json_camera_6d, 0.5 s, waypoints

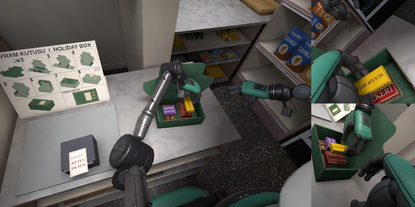R 335 -10 684, -30 43 85, -80 -60 2, 46, tips 15 17 124, 24 77 126, 6 77 125, -10 40 66, -21 39 60. L 153 -10 741, -5 58 81, -99 9 -13, 31, tips 15 -23 124, 24 -70 125, 6 -70 125, -10 -43 56, -22 -42 51. Base. Camera 696, 5 -58 -81
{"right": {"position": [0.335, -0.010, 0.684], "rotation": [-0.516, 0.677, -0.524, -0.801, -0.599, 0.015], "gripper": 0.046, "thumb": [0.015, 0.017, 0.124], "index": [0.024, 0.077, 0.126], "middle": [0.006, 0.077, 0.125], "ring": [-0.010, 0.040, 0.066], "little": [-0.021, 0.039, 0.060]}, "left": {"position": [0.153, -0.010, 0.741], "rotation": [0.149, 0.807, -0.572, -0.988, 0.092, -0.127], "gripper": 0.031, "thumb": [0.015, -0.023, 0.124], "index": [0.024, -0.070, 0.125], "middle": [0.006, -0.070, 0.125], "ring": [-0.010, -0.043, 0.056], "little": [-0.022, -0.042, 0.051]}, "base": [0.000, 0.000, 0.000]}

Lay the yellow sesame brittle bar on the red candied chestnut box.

{"right": {"position": [0.336, -0.010, 0.684], "rotation": [-0.511, 0.679, -0.527, -0.804, -0.594, 0.015], "gripper": 0.046, "thumb": [0.015, 0.016, 0.124], "index": [0.023, 0.077, 0.126], "middle": [0.006, 0.077, 0.125], "ring": [-0.010, 0.041, 0.065], "little": [-0.021, 0.039, 0.060]}, "left": {"position": [0.151, 0.012, 0.772], "rotation": [0.154, 0.810, -0.566, -0.987, 0.098, -0.127], "gripper": 0.016, "thumb": [0.016, -0.038, 0.121], "index": [0.022, -0.062, 0.124], "middle": [0.005, -0.063, 0.123], "ring": [-0.010, -0.042, 0.056], "little": [-0.022, -0.042, 0.051]}, "base": [0.000, 0.000, 0.000]}
